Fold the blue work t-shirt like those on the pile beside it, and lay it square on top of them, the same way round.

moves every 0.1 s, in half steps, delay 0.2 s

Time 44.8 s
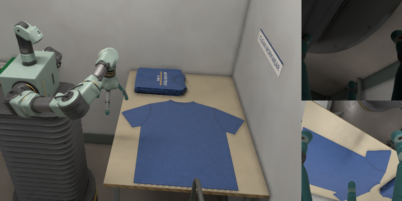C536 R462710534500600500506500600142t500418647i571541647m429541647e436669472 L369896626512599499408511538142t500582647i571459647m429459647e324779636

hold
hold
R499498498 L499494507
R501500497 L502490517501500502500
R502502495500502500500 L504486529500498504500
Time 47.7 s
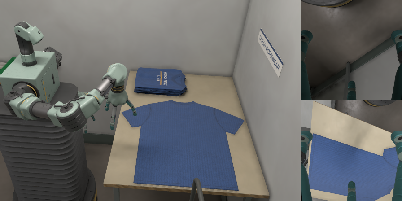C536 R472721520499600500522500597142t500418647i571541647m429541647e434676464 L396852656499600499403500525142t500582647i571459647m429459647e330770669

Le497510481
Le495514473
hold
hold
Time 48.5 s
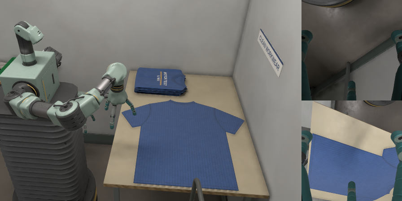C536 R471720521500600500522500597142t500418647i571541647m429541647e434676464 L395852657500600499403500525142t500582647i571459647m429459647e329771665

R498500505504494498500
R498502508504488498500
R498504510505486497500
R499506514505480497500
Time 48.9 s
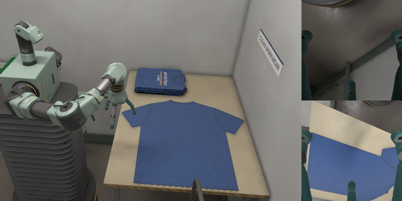C536 R471720522500600501520499598142t500418647i571541647m429541647e434677464 L395852657500600499403500525142t500582647i571459647m429459647e329771665

R498508517507476496500
R498510522509470495500
R497512524511466494500
R499514528512462493500
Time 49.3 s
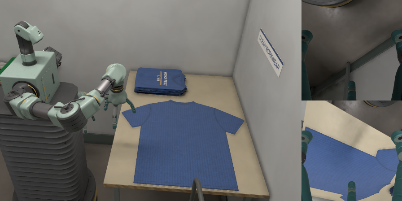C536 R472722524501600504509496599142t500418647i571541647m429541647e434678464 L395852657500600499403500525142t500582647i571459647m429459647e329771665

R500516530514460492500
R501516531514460492500
R501516531514458492500
R499516532514458492500
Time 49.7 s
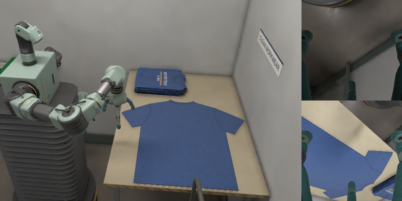C536 R472724529503599511488489599142t500418647i571541647m429541647e435681463 L395852657500600499403500525142t500582647i571459647m429459647e329771665

R499516532513456491500
R499516532514458492500
R499516532514458492500
R501518531514458492500
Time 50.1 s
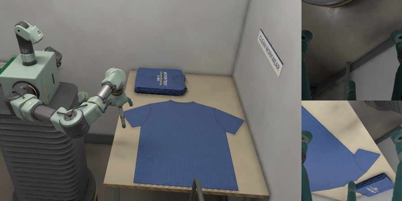C536 R472727534504598520464483592142t500418647i571541647m429541647e436686464 L395852657500600499403500525142t500582647i571459647m429459647e329771665

R501516531514458492500
R501516531514456492500
R501516531514458492500
R499518532514458492500
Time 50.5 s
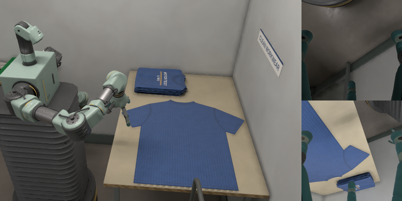C536 R473730540502596528443478579142t500418647i571541647m429541647e437690464 L395852657500600499403500525142t500582647i571459647m429459647e329771665

R499516532514458492500
R501516531514458492500
R501516531514458492500
R501516531513458491500
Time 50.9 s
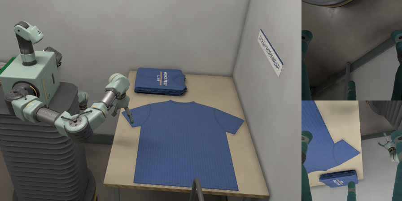C536 R473733545498594535425476561142t500418647i571541647m429541647e439694466 L395852657500600499403500525142t500582647i571459647m429459647e329771665

R501516531513456491500
R501516531511456492500
R501516531512458493500
R500518534512458493500
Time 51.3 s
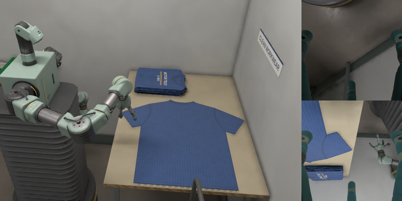C536 R473736551493591541411476539142t500418647i571541647m429541647e440698468 L395852657500600499403500525142t500582647i571459647m429459647e329771665

R501516531514458492500
R501516531514460492500
R502514529512462493500
R501514527511466494500
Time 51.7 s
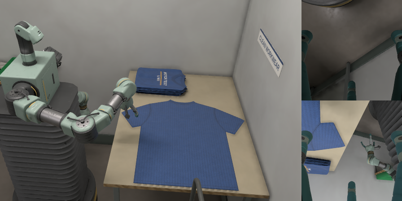C536 R473739556486588545404477515142t500418647i571541647m429541647e443700472 L395852657500600499403500525142t500582647i571459647m429459647e329771665

R501510522511470494500
R499508519509474495500
R500506516507478496500
R498506513505482497500
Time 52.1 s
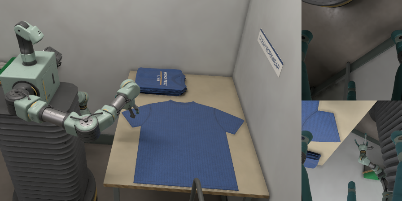C536 R474742561480586547402480495142t500418647i571541647m429541647e445703477 L395852657500600499403500525142t500582647i571459647m429459647e329771665

R498504510504488498500
hold
hold
R497498499502498499500
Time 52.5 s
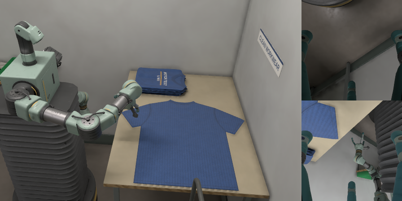C536 R474743563477585547403482485142t500418647i571541647m429541647e446704479 L395852657500600499403500525142t500582647i571459647m429459647e329771665

hold
hold
hold
R501498493497502499500 L503500494
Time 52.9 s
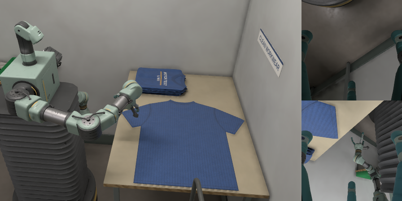C536 R474743563476585548403482484142t500418647i571541647m429541647e446704480 L395852657500600499403500525142t500582647i571459647m429459647e329771665

R503498485 L509502486
R507496471494502497500 L516504475
R512496462492502498500 L523506467
R515496451488502495500 L533508460502498499500
R517496443488502495500 L538506457
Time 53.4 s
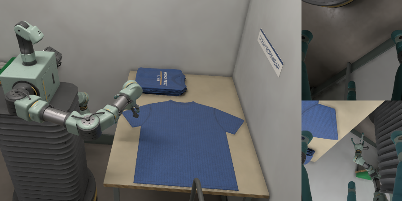C536 R475743562477586547403482485142t500418647i571541647m429541647e446703479 L396853655500600499403500525142t500582647i571459647m429459647e330772664

R518496440487502493500 L544504459
R519498438486502494500 L546500464500498500500
R519496438486504494500 L548498472
R521496437486504494500 L549494476500498500500
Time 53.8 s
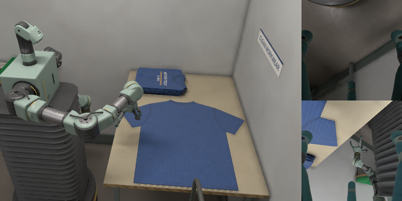C536 R478743553480589541402484487142t500418647i571541647m429541647e444700476 L402854649500600500403500524142t500582647i571459647m429459647e335777660

R519496438486504494500 L550490480500498500500
R519496438486502494500 L553484481
R519498438486502494500 L555478484500496500500
R519496438486502494500 L554472487
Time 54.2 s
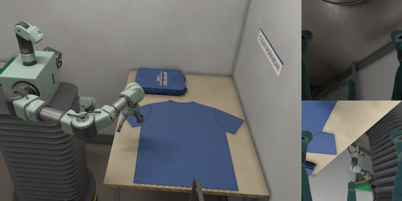C536 R481743543484592534401486490142t500418647i571541647m429541647e442696472 L410854644500600500403500523142t500582647i571459647m429459647e342781656

R521498437486504494500 L555468489
R520496440486504494500 L555464489500498500500
R517498443486502494500 L553462490e551516482
R515498451488502495500 L548464492499498498500
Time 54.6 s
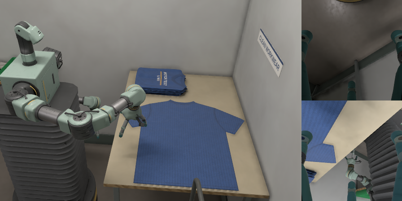C536 R485743533487595527401489492142t500418647i571541647m429541647e440692469 L419850642499600500402499522142t500582647i571459647m429459647e351784654

R511498460491502496500 L538470495
R507496471492502498500 L528476497
L515484499
R501496493497500499500
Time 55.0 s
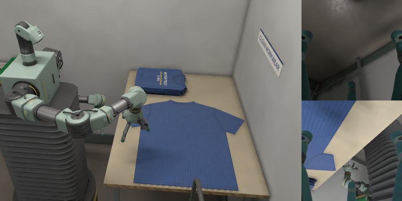C536 R488743524490597521401491495142t500418647i571541647m429541647e439690467 L428845641500600500402500521142t500582647i571459647m429459647e358786652

hold
hold
hold
hold
hold
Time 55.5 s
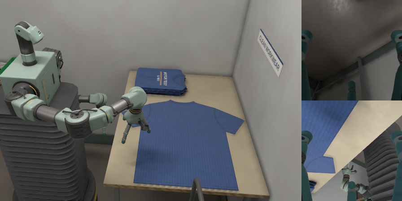C536 R489743522491598519400492495142t500418647i571541647m429541647e439689467 L430843641500600499402500521142t500582647i571459647m429459647e360787651

R496496500
R494496501 L498496501
hold
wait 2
R499498498t500504500i497498500m503498500 L498492501
